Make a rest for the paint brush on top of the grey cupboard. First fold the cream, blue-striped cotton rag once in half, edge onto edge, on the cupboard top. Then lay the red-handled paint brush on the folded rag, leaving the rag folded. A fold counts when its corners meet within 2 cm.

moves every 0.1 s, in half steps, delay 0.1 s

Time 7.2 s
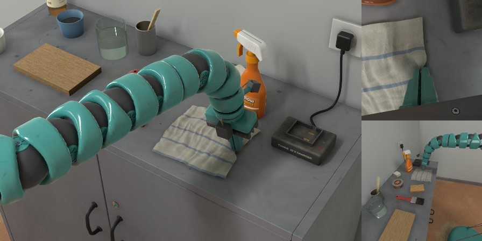C542 R528756509518598512584491447001e479674464

R498482498480500471500e461480539
R498482500480500469500e458498531
R494486502480500469500e453506537
R492486503480500469500e455506543
R485492507478500468500
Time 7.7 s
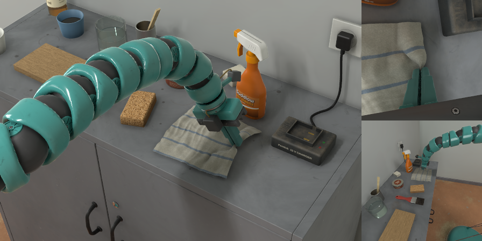C542 R529751509544590496578460451001e469667473

R485488511480500467500
R479494513480500469500
R475490514480500469500
R467488520482500471500
R456486527486500475500e443530542
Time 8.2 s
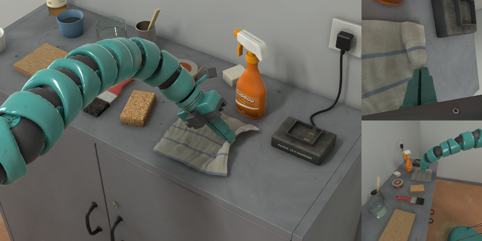C542 R524750512566573482563433461001e456674483

R446496532491500485500
R441508536496500496500
R441514534502502506500
R444516532507500513500
R448510530513500519500
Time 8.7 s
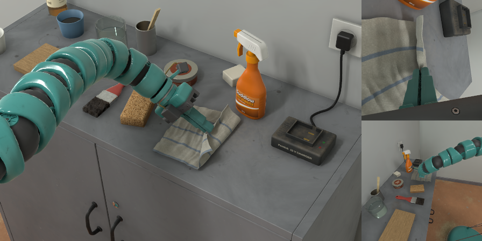C542 R510751521572566478557426465001e443680491

R450504531516500525500
R448500532516500527500
R450498529512500523500
R469498518509500513500
R487498507
